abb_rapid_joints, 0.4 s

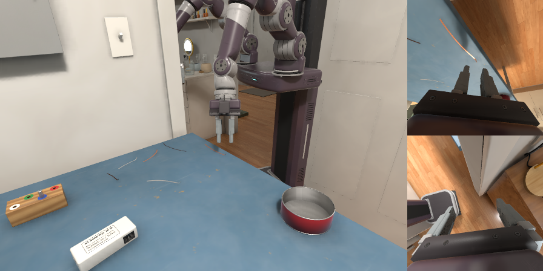R joints -3 40 -4 99 35 46 72, 513 -74 940, 6 42 -91, 100 -8 2, 94. L joints 25 47 -5 116 109 -15 -73, 445 424 838, 16 34 -93, -90 45 1, 28. Torso joints 660. Base. Camera 692 1035 1148, -25 -88 -41, -95 30 -5
T_ROB_R: MoveAbsJ [-2.8,40.3,-4.3,99.3,35.4,45.7,71.7], vmax, fine, tool0;
T_ROB_R: g_MoveTo 94.0;
T_ROB_L: MoveAbsJ [24.6,47.3,-4.9,115.6,109.2,-14.9,-73.1], vmax, fine, tool0;
T_ROB_L: g_MoveTo 27.7;
Set_torso [659.6];
Set_base [0.0,0.0,0.0];

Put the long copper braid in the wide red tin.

T_ROB_L: MoveAbsJ [25.3,50.2,-0.9,111.5,97.1,-14.0,-61.2], vmax, fine, tool0;
